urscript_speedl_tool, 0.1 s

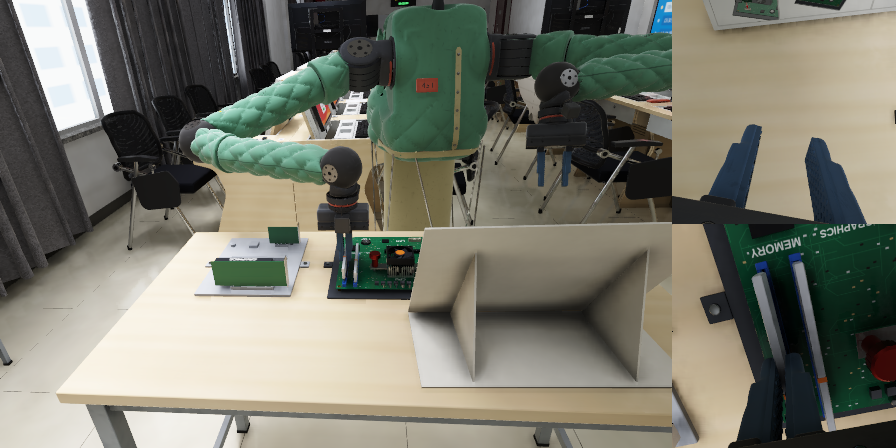R -2 468 820, 0 100 0, 100 0 -9, 5. L 454 319 841, -7 92 -39, -93 8 36, 34. Base. Camera 1325, -2 43 90, 100 5 0

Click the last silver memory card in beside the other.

speedl(in_tool([0.001, 0.004, 0.028, 0.05, -0.02, -0.05]), a=5) # right
rq_move(255) # right
speedl(in_tool([0.000, 0.000, 0.000, 0.00, 0.00, 0.00]), a=5) # left
rq_move(175) # left
set_base([0.000, 0.000, 0.00])
